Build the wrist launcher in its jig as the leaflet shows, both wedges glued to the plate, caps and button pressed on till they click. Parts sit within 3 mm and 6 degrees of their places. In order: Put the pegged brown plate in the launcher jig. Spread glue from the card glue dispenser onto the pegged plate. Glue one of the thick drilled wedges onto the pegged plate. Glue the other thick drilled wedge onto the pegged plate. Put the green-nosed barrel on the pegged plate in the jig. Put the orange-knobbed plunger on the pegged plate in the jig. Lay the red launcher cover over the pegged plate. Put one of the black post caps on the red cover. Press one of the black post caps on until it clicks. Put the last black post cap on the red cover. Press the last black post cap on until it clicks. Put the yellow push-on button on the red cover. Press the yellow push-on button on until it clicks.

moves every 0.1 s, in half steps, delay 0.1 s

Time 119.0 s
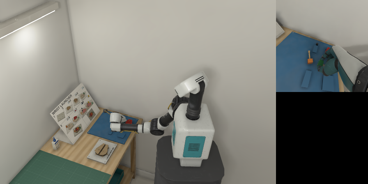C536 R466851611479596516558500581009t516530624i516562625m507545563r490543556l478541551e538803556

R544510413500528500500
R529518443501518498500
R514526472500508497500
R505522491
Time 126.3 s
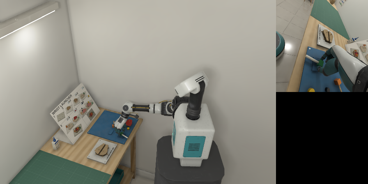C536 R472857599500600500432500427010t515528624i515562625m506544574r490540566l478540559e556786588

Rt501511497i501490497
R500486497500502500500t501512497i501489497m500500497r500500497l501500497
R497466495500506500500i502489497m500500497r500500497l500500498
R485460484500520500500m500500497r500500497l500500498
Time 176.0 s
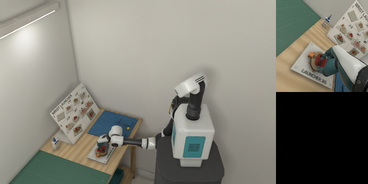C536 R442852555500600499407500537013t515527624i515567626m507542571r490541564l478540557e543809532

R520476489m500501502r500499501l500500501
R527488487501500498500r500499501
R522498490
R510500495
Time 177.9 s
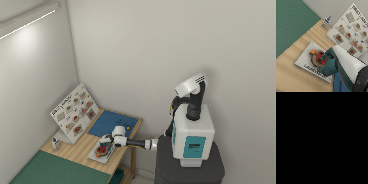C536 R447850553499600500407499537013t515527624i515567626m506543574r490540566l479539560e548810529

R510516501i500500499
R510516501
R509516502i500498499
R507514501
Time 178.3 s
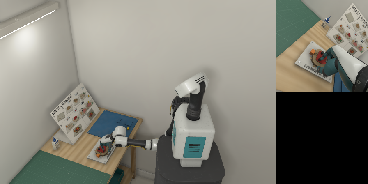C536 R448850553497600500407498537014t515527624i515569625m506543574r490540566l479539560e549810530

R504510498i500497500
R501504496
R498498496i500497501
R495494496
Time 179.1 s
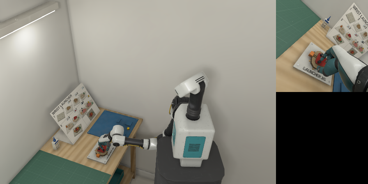C536 R443849554500600500407500537012t515527624i515565625m506543574r490540566l479539560e544809531

R492512503
R498512499t500505500i501495500
R500508497i500495500
Ri500495500
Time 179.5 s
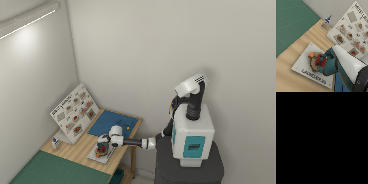C536 R442852555500600500407500537007t515530624i516562626m506543574r490540566l479539560e543809531

Rt500504500i500495500
R501498498t500504500i501495500
Rt500504500i501494500
Rt500502499i500497499
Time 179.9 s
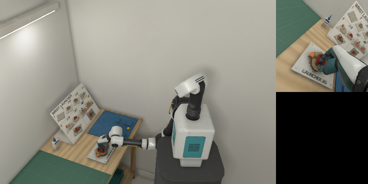C536 R442852555499600500407500537003t515533625i516559626m506543574r490540566l479539560e543809531

Rt500506498i501493497m500500499r500501498l500501498
Rt501510496i502489495m500500497r500500497l501500497
R501494498t501511497i502488496r500500497l501500497
R501492498t501511497m500500497r500500497l501500497
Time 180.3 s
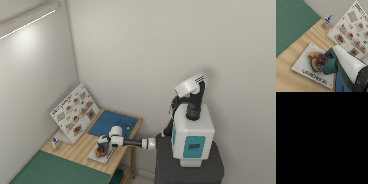C536 R442852555500600499407500537001t515534624i516557625m506543572r490540563l479539557e543809531

Rm500500497r500500497
Rt501509497i501491497m500500497r500500497l500500498
Rt500505498i500494498m500500497r500500497l500500498
Rt500504499i500496499m500500497l500501498
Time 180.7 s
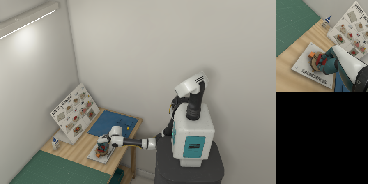C536 R442852555500600500407500537002t515534624i516557625m506544568r491540560l479539554e543809531

Rr499501499
Rr499502500l500501500
Rt501505499i501495498
hold
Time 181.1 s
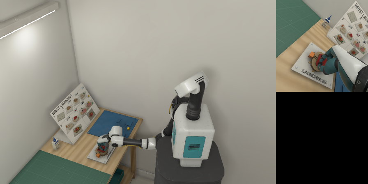C536 R442852555500600500407500537002t515533624i516558626m506544566r490541559l479540553e543809531

hold
R501498498
R501500498
hold
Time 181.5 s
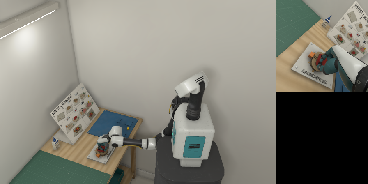C536 R442852555500600500407500537002t515533624i516558625m506544566r490542559l479541554e543809531

R501500498
R503500497t500503499i500498499
Rt499500500i500499500
Rt500497500i500502500
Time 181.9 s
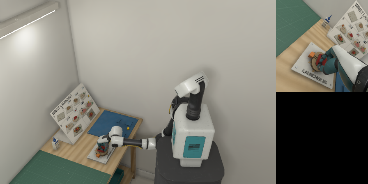C536 R442853555500600500407500537003t515534624i516559625m506544566r490542559l479541554e543809531

Rt500495500i500503500
Ri500504500
hold
Ri499503500m500500502r500500502l500500501
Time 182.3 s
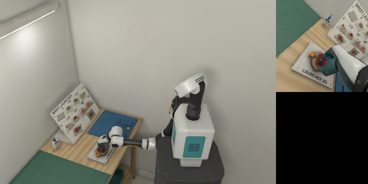C536 R442853555500600500407500537009t515529624i516562626m506544566r490542559l479541554e544809531

Rm500500505r500498503l500500502
Rm500500505r500498503l500500503
Rm500500505r500499503l500500502
Rm500500502l500500502
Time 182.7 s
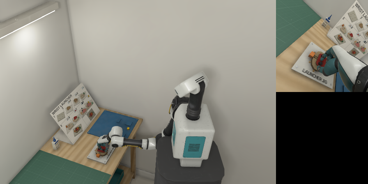C536 R442853555500600500407500537010t515529624i515565626m507543571r490540562l478541556e544809531

Rm500500502r500500502
Rm500500502r500500502l500500501
R501492498
R503474500l500499501
R506456505t500495500i500505500
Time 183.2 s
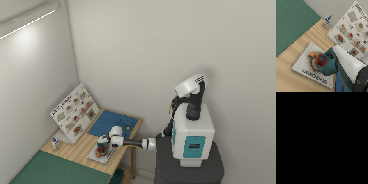C536 R443851555500600499407500537010t515529624i515565626m507543574r490540565l478540558e544809531

R522456532
R541466562l501500501
R555484583
R560496589l501500501
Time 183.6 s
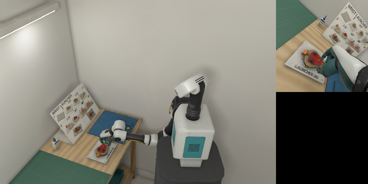C536 R448845563499600500407500537017t515524624i515570626m507543574r490540566l478540559e547809538

R562504591
R559506588l500499500
R559506588
R560504589
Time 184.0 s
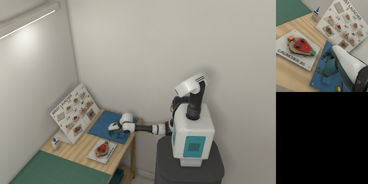C536 R461846581499600500407500537018t515524624i515570626m507543574r490540566l479539560e561806559

R560504589
R557506590
R557506590
R557506587
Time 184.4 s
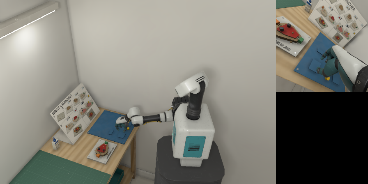C536 R475848602499600499407500538018t515524624i515570626m507543574r490540566l478539559e578788586

R552506580
R545508571
R527514545
R513518519
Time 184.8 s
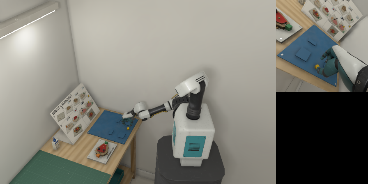C536 R484850616499600500407500538018t515524624i515570626m507543574r490540566l478539559e582775596

R503512503
hold
hold
hold
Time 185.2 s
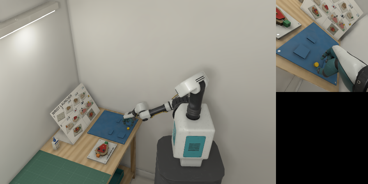C536 R485852617499600500407500538018t515524624i515570626m507543574r490540566l478539559e583775596

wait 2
R500498497
hold
R497498497
hold
R500498497
hold
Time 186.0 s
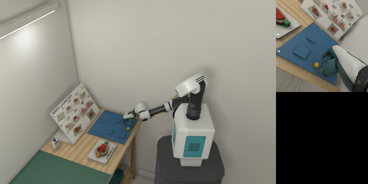C536 R485852617499600500407500538018t515524624i515570626m507543574r490540566l478539559e582776595

hold
R500516497
R500534497501502498500
R500534497
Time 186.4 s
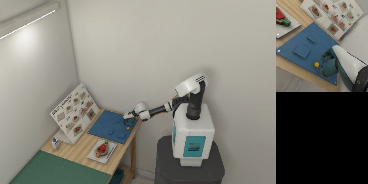C536 R485854617499600500407500538018t515524624i515570626m507543574r490540566l478539559e582777594

R500522497t500504500i500494500
R500510497
R500504497t500504500i500494500
Rt500504500i500494500
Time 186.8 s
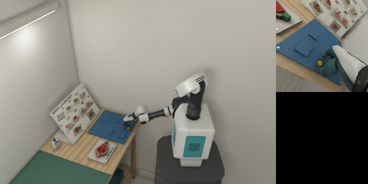C536 R485860617500600500408500538013t515526624i515566626m507543574r490540566l478539559e581783589

R498498499i501494500
Rt500503500i501494500
Rt500501500i501497499
Rt501506498i501493497m500500498r500501499l501500499
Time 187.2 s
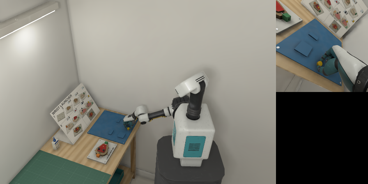C536 R485860617500600500408500538008t515529624i516560626m507543574r490540566l478539559e581784589

Rt501511497i501490496m500500497r500500497l501500497
Rt501512497i501489497m500500497
R497486495m500500497r500500497l501500497
R494466489i502489497m500500497r500500497l501501497
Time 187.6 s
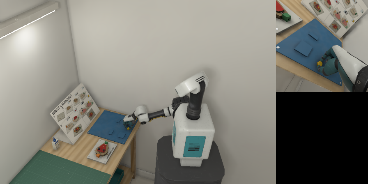C536 R485860617500600500408500538006t515530624i516559625m507543572r490540563l479539557e581784589

R477456469i502489496m500500497
R452466440m500500497r500500497l500500498
R432478417m500500497r500501497l500500498
R426484409
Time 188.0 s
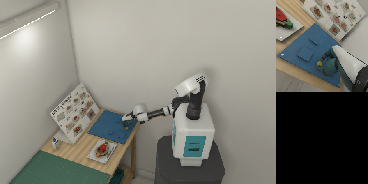C536 R480854611500600500408500538006t515530624i516559626m507544568r490540560l479540554e580784589

R424484407m500500497r500501498l500501498
R424486410
R426486412
R427486413m500501498r499501499l500501499
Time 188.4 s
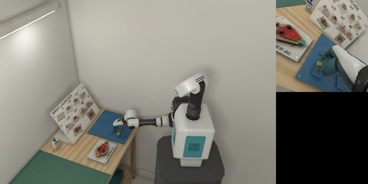C536 R464851593500600500408500538006t515530624i516559625m507544565r490541557l479540552e566801571

R429486411
R429486411
R433486415r500502499l500501500
R443490429
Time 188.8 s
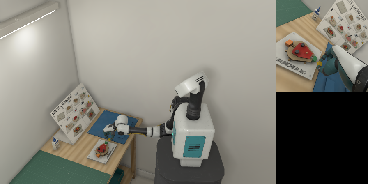C536 R447848574500600500408500538007t515530624i516559625m507545563r490542556l478541551e546808546

R461496450
R481506476
R498508493
R503506500
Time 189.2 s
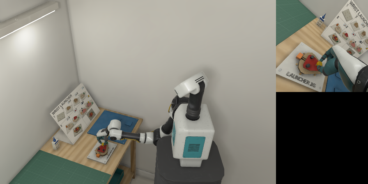C536 R440848565500600500408500538007t515530624i516559625m507545563r490543556l478542551e540807540

hold
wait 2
R501498498
hold
R501498498
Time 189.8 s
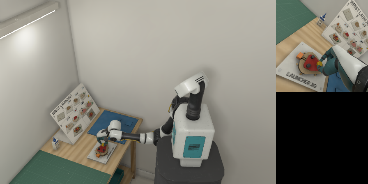C536 R440850566500600500408500538007t515530624i516559625m507545563r490543556l478542551e541807540

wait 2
R504500495
R505506494t502512497i501490497
R505508494
R504506495
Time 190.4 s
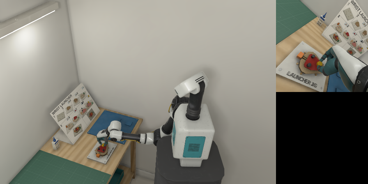C536 R440851565500600500408500538007t516530624i516559626m507545563r490543556l478542551e541808540

hold
hold
R500498497
hold
hold
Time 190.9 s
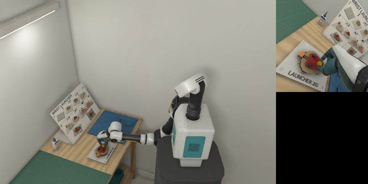C536 R441852565500600500408500538007t516531624i516560626m507545563r490543556l478542551e541808539

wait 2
R501498498t500508498i501491497
R501500498t500503499i500497499
Rt500499500i500501500
Rt500497500i499503500
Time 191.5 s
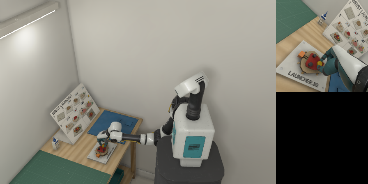C536 R441852565500600500408500538008t516530624i515560626m507545563r490543556l478542551e541808539

Rt500495500i499505500
Rt500491500i500511499m500499505r500498504l501498503
Rt500496500i500508499m500499504r500499504l500499503
Rt499499500i500504500m499499508r500498507l500499504
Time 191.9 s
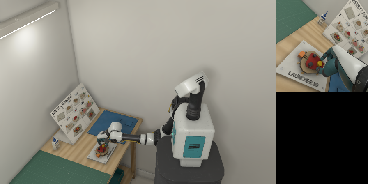C536 R441852565500600500408500538020t516522624i515570625m507544566r490542559l478541553e541808539

Rm499500506r500500504l500499502
Rm500500506r500500503l501498504
R501494498m500500502r500500502l501499504
R508482497m500500502r500500502
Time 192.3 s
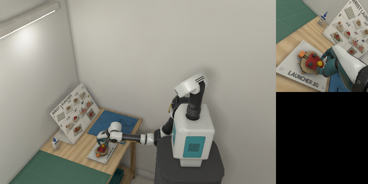C536 R441852565500600500408500538019t515523624i515571626m506543573r490541563l478539557e541808539

R517470493r500500502
R527474487l500500501
R533488484r500499501
R523498488
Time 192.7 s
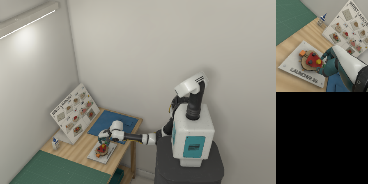C536 R444849563500600500408500538018t515523624i515570626m506543574r490541565l479539559e544809539

R510500495
R501500498
hold
hold
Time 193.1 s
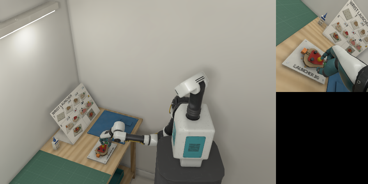C536 R446849562500600500408500538018t515523624i515570626m506543574r490540566l478539560e547809538

hold
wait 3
R500500497
R500502497499500502500
R501504498
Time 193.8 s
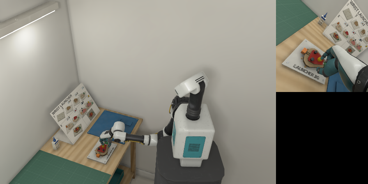C536 R446849562500600500408500538018t515523624i515570626m506543574r490540566l478539560e547809538

R504504501
R506506500
R507508501
R507512501
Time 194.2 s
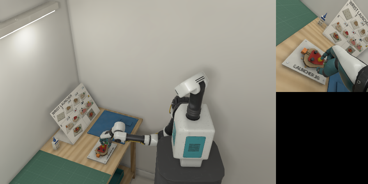C536 R446850562499600499408499538018t515523624i515570626m506543574r490540566l478539560e547809538

R510514501
R510516501i500499500
R510516501
R510516501i499498499
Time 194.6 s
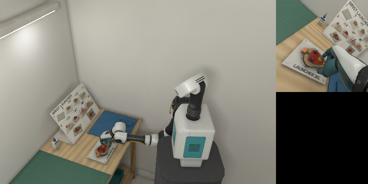C536 R447850563497600500408498538019t515523624i516571626m506543574r490540566l478539560e548810539

hold
R504510498
R501502498i499497500
R500498497i499497500
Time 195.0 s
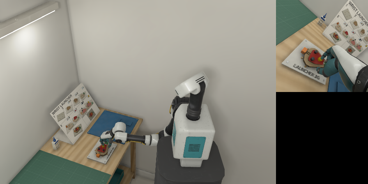C536 R447850563498600499408498538019t515523624i515571625m506543574r490540566l478539560e548810539

R495494496i499497500
R484490500
R473488506
R474494509i500501500
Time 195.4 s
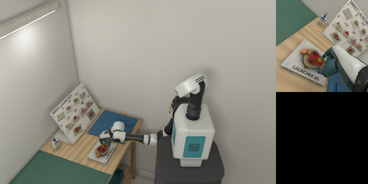C536 R444849563499600499408500538017t515523624i515569625m506543574r490540566l478539560e545809539

R481506507
R490512502
R497514500t500505500i500496500
R500508497
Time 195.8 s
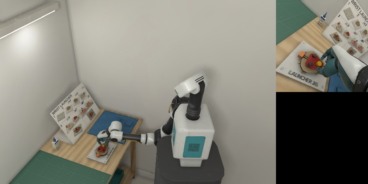C536 R441852565500600499408500538017t515524624i515569625m506543574r490540566l478539560e542808540

Rt500505500
R500498497t500504500i501496500
Rt500504500
R501498498t500504500i500496500
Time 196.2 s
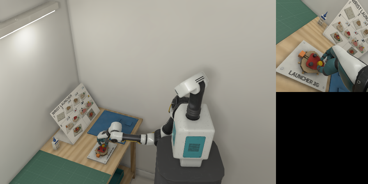C536 R441852565500600499408500538009t515530624i515565625m506543574r490540566l478539560e542808539

Rt500504500i500496500
Rt500499500i500496500
R501496498t500503499i500497499
R501494498t500508498i501493498m500500498r500500498l501500498
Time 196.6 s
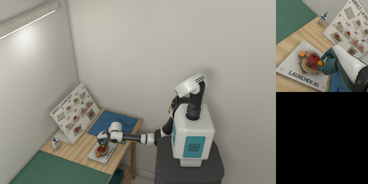C536 R441852565499600499408500538007t515531625i515562626m506543574r490540566l478539560e542808539

R501492498t501513496i502491497m500500497r500500497
Rm500500497r500500497l501500497
Rt501512497i502489497m500500497r500500497
Rm500500497r500500497l501500497
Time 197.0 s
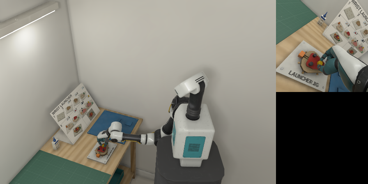C536 R441852565500600499408500538005t516533624i516562625m506543571r490540563l479539557e542808539

Rm500500497r500500497
Ri501489496m500500497r500500497l500500498
Rm500500497r500501497l500500498
hold
